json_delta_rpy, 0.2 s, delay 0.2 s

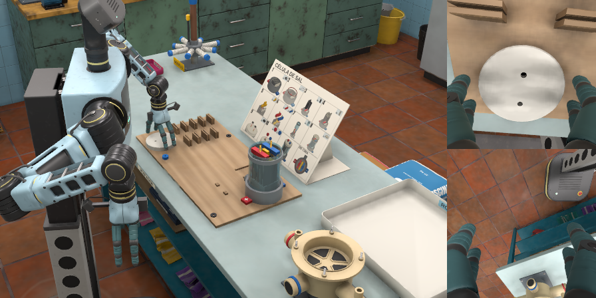R 130 -489 319, 0 0 -100, 0 100 0, 112, tips 19 -66 131, 19 66 131, -19 66 131, -19 -66 131. L 202 445 40, 0 0 -100, 49 -87 0, 112, tips 18 71 128, 19 -71 128, -19 -71 128, -19 71 128. Base. Camera 248 -1570 1248, 8 84 -53, 100 -10 0

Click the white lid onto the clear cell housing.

{"left": {"position": {"x": 0.2, "y": 0.3, "z": -0.1}, "grip": 0.92, "thumb": {"thumb_x": 0.0, "thumb_y": -1.1, "thumb_z": 0.5}, "index": {"index_x": 0.0, "index_y": -1.0, "index_z": -0.2}, "middle": {"middle_x": 0.0, "middle_y": -1.0, "middle_z": -0.2}, "ring": {"ring_x": 0.0, "ring_y": 1.0, "ring_z": -0.3}}}
